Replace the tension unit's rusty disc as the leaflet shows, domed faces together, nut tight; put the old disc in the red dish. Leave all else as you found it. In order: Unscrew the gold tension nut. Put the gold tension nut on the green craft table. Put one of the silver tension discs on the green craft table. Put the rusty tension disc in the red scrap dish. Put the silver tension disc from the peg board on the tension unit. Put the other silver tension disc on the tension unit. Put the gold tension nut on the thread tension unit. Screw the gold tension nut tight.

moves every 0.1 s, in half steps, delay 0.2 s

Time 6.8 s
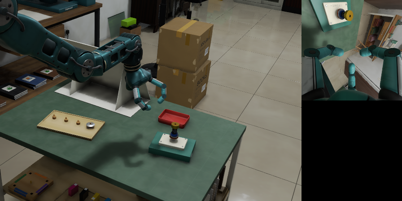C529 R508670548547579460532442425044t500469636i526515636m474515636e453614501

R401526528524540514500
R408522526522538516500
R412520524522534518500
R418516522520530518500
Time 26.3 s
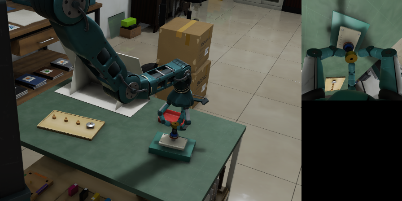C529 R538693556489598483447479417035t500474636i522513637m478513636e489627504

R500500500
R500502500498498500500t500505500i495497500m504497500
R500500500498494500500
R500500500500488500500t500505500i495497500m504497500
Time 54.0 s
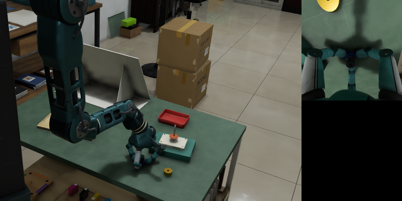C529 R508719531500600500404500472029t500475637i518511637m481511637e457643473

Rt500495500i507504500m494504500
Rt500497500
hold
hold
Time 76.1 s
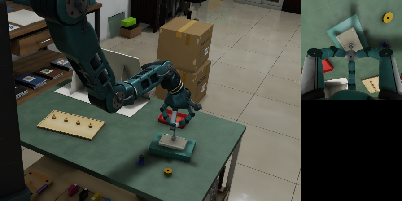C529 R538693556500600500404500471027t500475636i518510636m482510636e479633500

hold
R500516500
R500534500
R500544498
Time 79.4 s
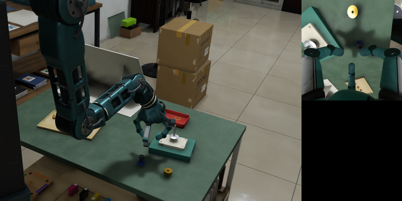C529 R511702533500600500404500472044t500470636i526515636m474515636e458643474

R484522488
hold
hold
hold
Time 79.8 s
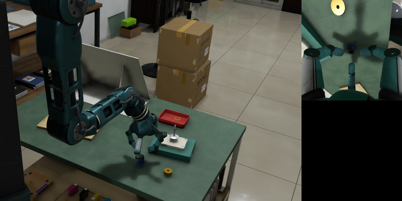C529 R508706531500600500404500471044t500470636i526515636m474515636e456643471

R500520502
R500540502
R500550500
R500550500
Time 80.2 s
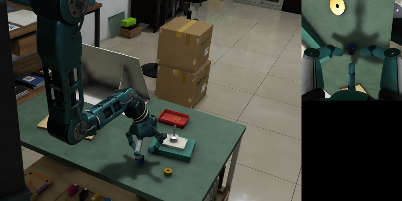C529 R508710531500600500404500471044t500470636i526515636m474515636e456643471

R500540500
R500526500
R500512500
hold
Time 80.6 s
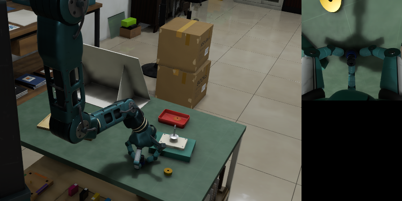C529 R508719531500600500404500472044t500470636i526515636m474515636e457643473

hold
Rt500504500i498499500m502499500
Rt500509500i493496500m507496500
Rt500505500i491495500m509495500
Rt500503500i496498500m504498500
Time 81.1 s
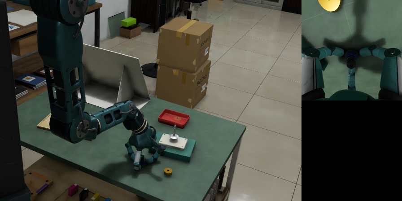C529 R508719532500600500404500472041t500472636i525515636m475514636e457643473

Rt500502500i496498500m504498500
Ri500500499m500500499
Rt500499500i498499499m502499499
Rt500500498i496498497m504498497
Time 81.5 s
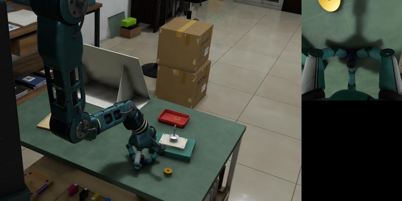C529 R508719532500600500404500472028t500477637i519511637m481511637e457643473

Rm505497498
R500498500t500502499i495497498m505497498
R500492500
R500476500
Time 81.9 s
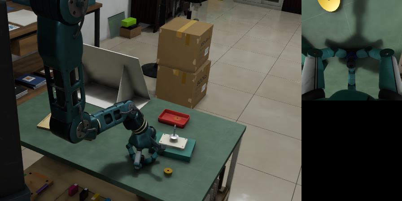C529 R508719531500600500404500472028t500476635i519511636m482510636e457643473

R504460504
R516446512
R528438523500502500500m505497497
R533432529
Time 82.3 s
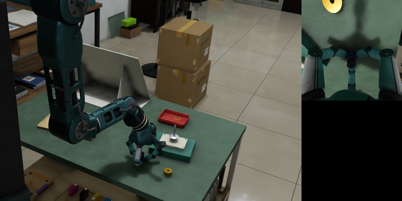C529 R509713532500600500404500472028t500476636i519511637m482510637e457643473

R535430531
R539430533
R541434535
R549448539
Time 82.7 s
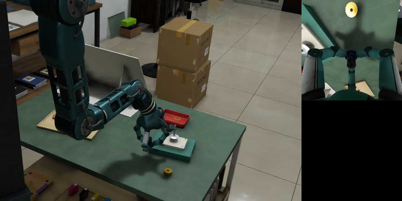C529 R517696539500600500404500472028t500476636i519511637m482510637e462642480

R557464547
R563484551
R563496553
R555502545
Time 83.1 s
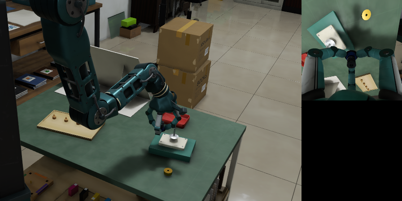C529 R529688548500600500404500472028t500476636i519511637m482510637e472638492

R541502535
R522500518
hold
hold
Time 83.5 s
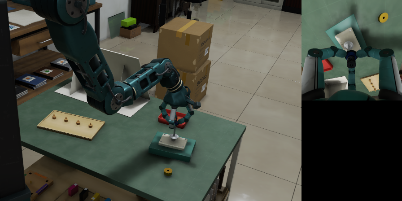C529 R538689556500600500404500472028t500476636i519511637m482510637e480633500

hold
R498508500
R498516502
R500518502
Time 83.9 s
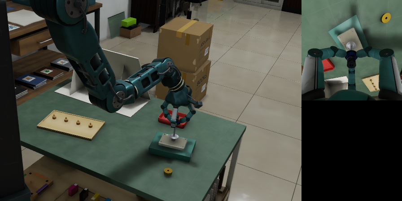C529 R538689556500600500404500472028t500476636i519511637m482510637e480633500

R500514502
R500508500
hold
hold
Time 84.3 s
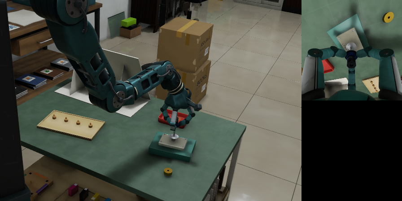C529 R538692556500600500404500472028t500476636i519511637m482510637e480633500

R500510500
R500522500
R500534500
R500540500
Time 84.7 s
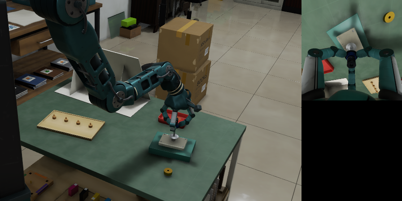C529 R538695556500600500404500472028t500476636i519511637m482510637e480633500

R500536500
R500526500
R500514498
Rt500502500i495496497
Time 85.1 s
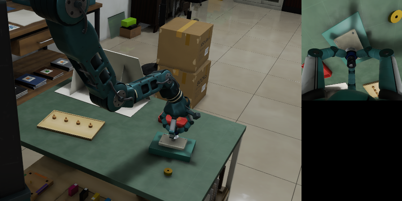C529 R538702556500600500404500472028t500476636i519511637m482510637e480633501

hold
hold
hold
R498502500i496497498m504497498
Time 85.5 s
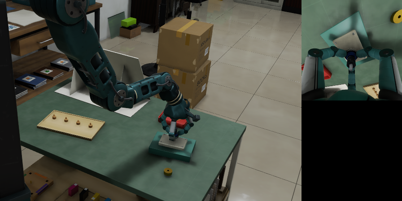C529 R538702556500600500404500472027t500476636i519511636m482510636e480633501

Rt500501500i499499499m501499499
Rt500499500i501500500m499500500
Rt500498500i501501500m499501500
R500502500t500497500i502501500m498501500
Rt500497500i503502500m497502500
Rt500494500i506503500m494504500
Ri506503500m494504500
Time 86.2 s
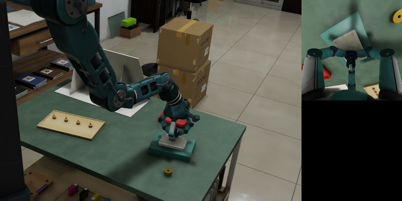C529 R538703556500600500404500472032t500474636i521512636m480512636e480633501

Rt500498500
hold
R500496500
R500476500
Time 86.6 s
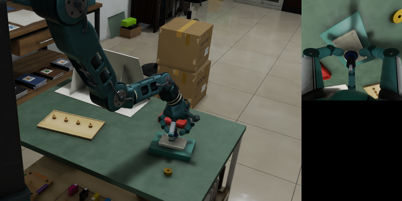C529 R538703556500600500404500472044t500470636i526515636m474515636e480633501

R500454500
R500436496
R498432484
R493452456498496500500
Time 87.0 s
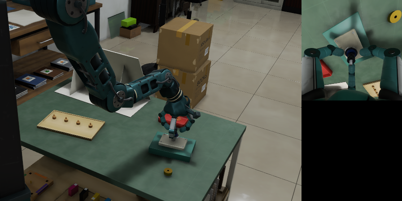C529 R538694556500600500404500472044t500470636i526515636m474515636e479634500

R487478426498492502500
R486498410500492502500
R486514408500492500500
R488536416
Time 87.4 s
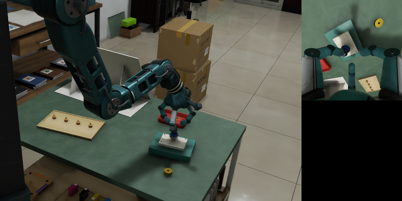C529 R536687545500600500405500469044t500470636i526515636m474515636e474639489

R489556428
R489568438500498502500
R491572442
R493560454
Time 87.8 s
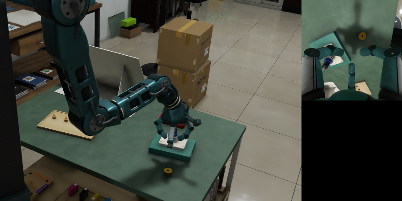C529 R533696528500600500406500466044t500470636i526515636m474515636e466642478

R495542468
R496522484
hold
hold
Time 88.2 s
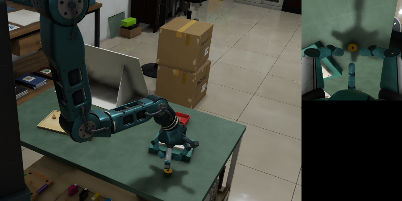C529 R532707519499600500406499465044t500470636i526515636m474515636e462643474

hold
R502516500
R504532500
R502540500
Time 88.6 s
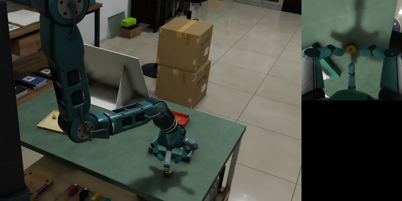C529 R532708519500600500406500465044t500470636i526515636m474515636e462643474

R500540500
R500534500
R500522500500500498500
hold
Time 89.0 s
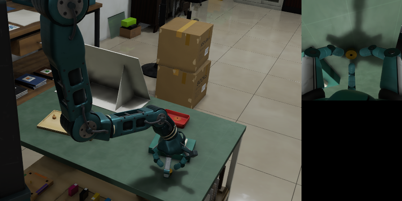C529 R532717519499600500406499465044t500470636i526515636m474515636e464643475

hold
R500500500
hold
Rt500504500i498499500m502499500
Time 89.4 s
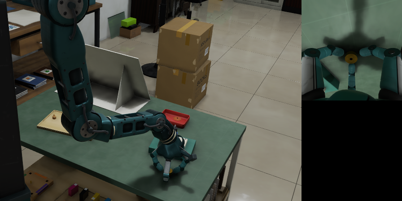C529 R532719519500600500406500465044t500470636i526515636m474515636e464643475

Rt500509500i493496500m507496500
Rt500512500i490494500m510494500
Rt500499500i499499500m501499500
Rt500501498i496498497m504498497
Rt500504497i493496495m507496495
